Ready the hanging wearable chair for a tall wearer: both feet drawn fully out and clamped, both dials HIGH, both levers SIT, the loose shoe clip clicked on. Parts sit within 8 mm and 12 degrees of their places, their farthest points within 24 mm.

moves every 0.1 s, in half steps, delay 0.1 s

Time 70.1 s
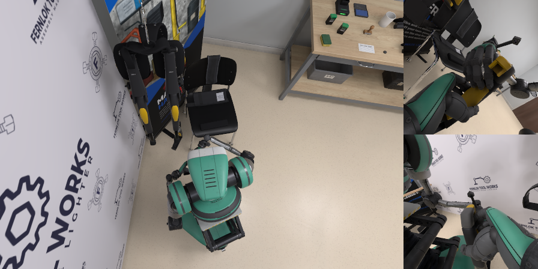C569 R519950358511553416402491481048t515514624i520578623m504577625r487575621l472574610e612935368 L520966358599509496496499400030t515476624i522432624m504430625r488430622l472433609e485941256

R497498503t500503500i501505501
R496496509i501503501
R493494520i501501501
R492494533i501498501
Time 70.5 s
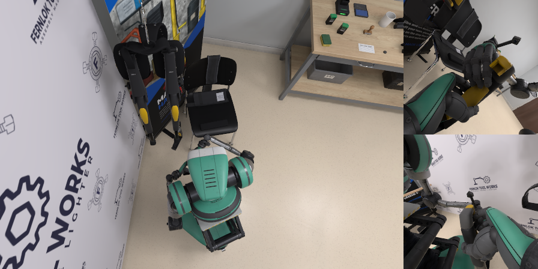C569 R518949359511553416402491481046t515518624i520582624m504576625r487576621l472578610e610935369 L520966358599509496496498400030t515476624i522431625m504430625r488431622l472433609e485941256

R490490548i501496501
R490486556i500494501
R490482556
R493486545i500497500
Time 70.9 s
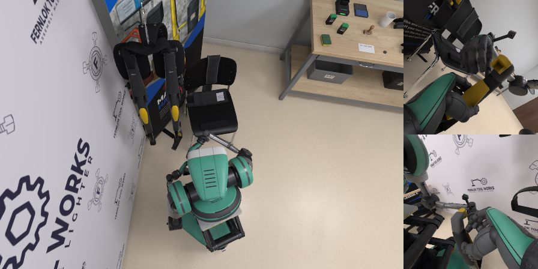C569 R516947369511553416402490481043t515518624i521577626m504576625r487576621l472578610e605933374 L520966358599510496496498400030t515475624i521431625m504430625r488431622l472433609e485941256

R497490528
R499494513
hold
R500500500
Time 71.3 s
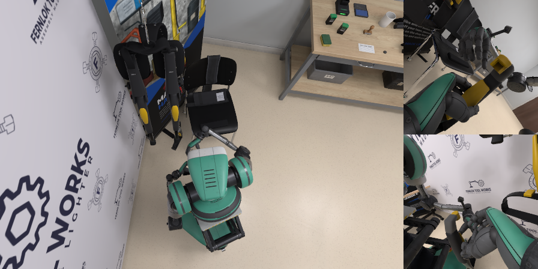C569 R516945374511553416402490481042t515518624i521575625m504576625r487576621l472578610e603932376 L520966358599510496496498400030t515475624i521431625m504430625r488431622l472433609e485941256

hold
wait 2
R500492500 L500494500
R500478500e496482491 L501478502e494482500
R500458500502500501500e489462480 L501460502502500501500e490462501
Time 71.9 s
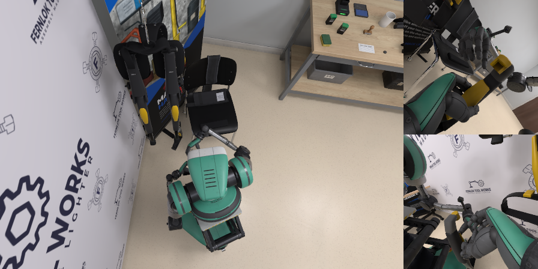C569 R516944374511553416402491481042t515518624i521575625m504576625r487576621l472578610e603931376 L520965358599509496496498400030t515475624i521431625m504430625r488431622l472433609e484941256

R499442498e485444475 L500442500e492446500
R499438498e484442477 L501438498e496444499
R500446500e486444479 L500444500500500500500e498448499
R500454500e487444481 L500454500t505461483i499520494m501512496r500506499e501450502
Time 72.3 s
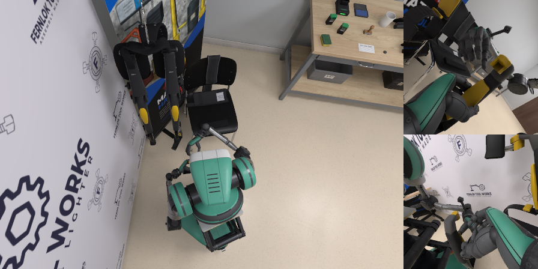C569 R515932374510554417402490481042t515518624i521575625m504576625r487576621l472578610e600920371 L520953358599510496496499400030t515475624i521431625m504430625r488431622l472433609e483930256

R501460498e487446481 L500460500e502450501
R500460500e486446479 L502458499e503450503
R500464500e484446479 L499462498498500501500e505450503
R499476498e482448478 L499474498e508452506
